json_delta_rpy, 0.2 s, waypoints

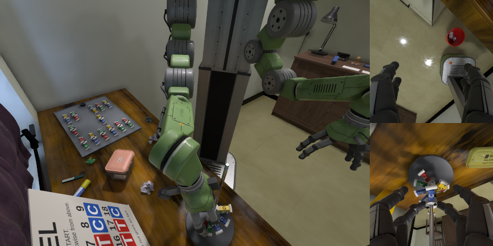R 614 44 107, -12 33 -93, -95 -33 1, 90, tips 18 -55 147, 18 52 149, -18 17 146, -18 -18 146. L 359 390 156, 0 0 -100, 0 -100 0, 126, tips 18 74 147, 18 -74 147, -18 -74 147, -18 74 147. Base. Camera 840 27 579, -76 -19 -63, -27 96 3

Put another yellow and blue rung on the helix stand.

{"right": {"position": {"x": 0.1, "y": 0.1, "z": -12.6}, "rotation": {"roll": -0.1, "pitch": -0.3, "yaw": 0.0}, "thumb": {"thumb_x": 0.0, "thumb_y": -0.1, "thumb_z": 0.0}, "index": {"index_x": 0.0, "index_y": 0.3, "index_z": 0.0}, "middle": {"middle_x": 0.0, "middle_y": -14.9, "middle_z": -5.8}, "ring": {"ring_x": 0.0, "ring_y": 15.6, "ring_z": -6.0}}, "left": {"position": {"x": -0.2, "y": -0.1, "z": 0.1}, "rotation": {"roll": 0.0, "pitch": -0.1, "yaw": 0.0}}, "base": {"forward": -0.1, "left": -0.2, "turn_left": 0.0}}
